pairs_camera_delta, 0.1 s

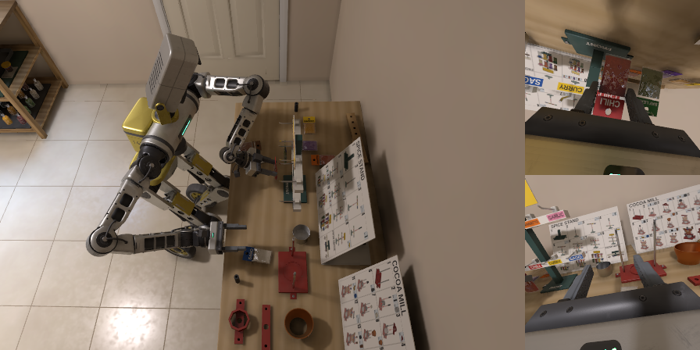R -70 228 1348, 100 -1 -3, -1 84 -54, 72. L 47 -30 1559, 88 24 41, -2 -84 54, 49. Base. Camera 1402, -4 -54 -84

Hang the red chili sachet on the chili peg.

L: position x=+4 y=+0 z=+1 rotation rx=+0.0 ry=-0.1 rz=+0.0 grip=-2 | base forward=+0 left=+0 turn_left=+0.0
